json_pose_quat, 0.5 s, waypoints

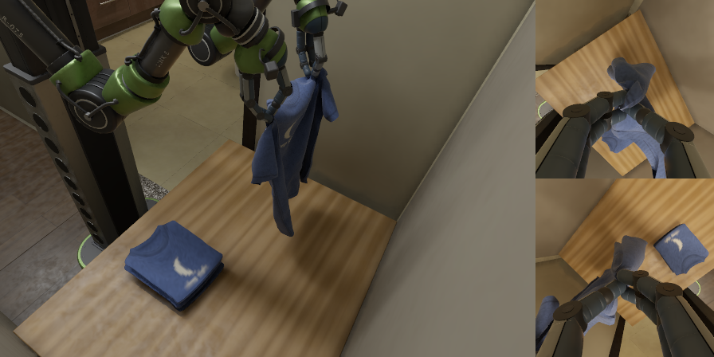R 607 -35 513, 19 0 -98, -63 -76 -13, 0, tips 0 -7 144, 12 0 146, -12 1 146. L 607 170 513, 24 0 -97, 76 -61 19, 0, tips 0 8 146, 12 -4 147, -12 -4 146. Base. Camera 855 -508 903, -30 62 -73, 85 52 9
{"right": {"position": [0.607, -0.035, 0.513], "rotation": [0.034, -0.935, 0.342, -0.091], "gripper": 0.000, "thumb": [0.000, -0.007, 0.144], "index": [0.012, 0.000, 0.146], "middle": [-0.012, 0.001, 0.146]}, "left": {"position": [0.607, 0.170, 0.513], "rotation": [0.055, 0.892, 0.436, 0.110], "gripper": 0.000, "thumb": [0.000, 0.008, 0.146], "index": [0.012, -0.004, 0.147], "middle": [-0.012, -0.004, 0.146]}, "base": [0.000, 0.000, 0.000]}

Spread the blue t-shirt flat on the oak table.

{"right": {"position": [0.614, -0.041, 0.544], "rotation": [0.048, -0.906, 0.406, -0.111], "thumb": [0.000, 0.024, 0.123], "index": [0.012, -0.026, 0.130], "middle": [-0.012, -0.024, 0.130]}, "left": {"position": [0.614, 0.177, 0.544], "rotation": [0.058, 0.872, 0.474, 0.110], "thumb": [0.000, -0.027, 0.121], "index": [0.012, 0.024, 0.130], "middle": [-0.012, 0.022, 0.130]}}
